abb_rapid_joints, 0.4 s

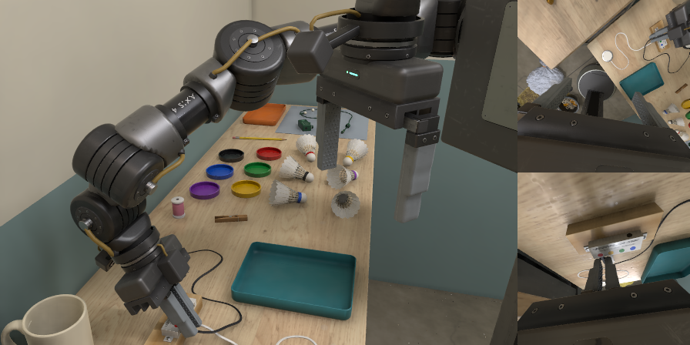R joints 87 5 -128 38 -68 56 -13, 593 -165 44, -36 32 -87, -66 -75 0, 7. L joints 144 -6 -132 104 -31 43 -159, 457 13 325, 0 0 -100, 0 -100 0, 110. Torso joints 737. Camera 723 314 519, -41 -81 -43, -89 45 0
T_ROB_R: MoveAbsJ [86.5,5.5,-128.2,37.6,-68.1,55.7,-13.2], vmax, fine, tool0;
T_ROB_R: g_MoveTo 7.0;
T_ROB_L: MoveAbsJ [144.5,-5.5,-132.3,103.7,-31.0,43.0,-158.5], vmax, fine, tool0;
T_ROB_L: g_MoveTo 110.0;
Set_torso [736.6];

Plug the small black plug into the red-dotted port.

T_ROB_R: MoveAbsJ [86.4,4.1,-132.6,34.8,-66.0,59.9,-13.0], vmax, fine, tool0;
T_ROB_R: g_MoveTo 0.2;
T_ROB_L: MoveAbsJ [144.3,-5.7,-132.3,103.4,-31.0,43.1,-158.6], vmax, fine, tool0;
